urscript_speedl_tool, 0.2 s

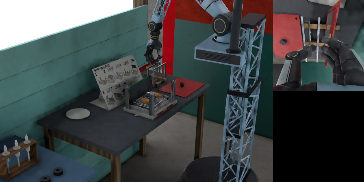R 136 1089 3052, -2 100 1, -82 -2 58, 17, tips 0 -21 176, 30 19 178, 0 19 178, -30 18 178. Base. Camera 1275, 0 40 92, 100 0 0

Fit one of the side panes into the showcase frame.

speedl(in_tool([0.000, 0.000, 0.081, 0.00, 0.00, 0.00]), a=5)
rq_move(227)
set_thumb([0.000, 0.000, 0.000])
set_index([0.000, 0.000, 0.000])
set_middle([0.000, 0.000, 0.000])
set_ring([0.000, 0.000, 0.000])
set_base([0.000, 0.000, 0.00])
